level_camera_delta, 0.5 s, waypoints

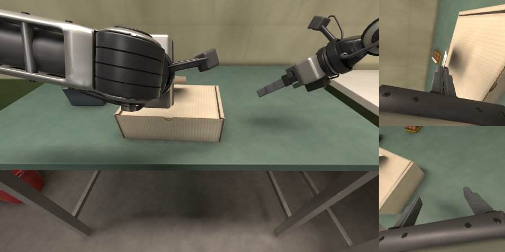R 232 198 390, -44 73 53, 80 4 60, 88. L -49 145 343, 5 42 91, -2 91 -42, 0. Base. Head 0 41. Camera 310, 0 66 75, 100 0 0

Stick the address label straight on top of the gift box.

R500500500 L498541487500500500500 B500500500
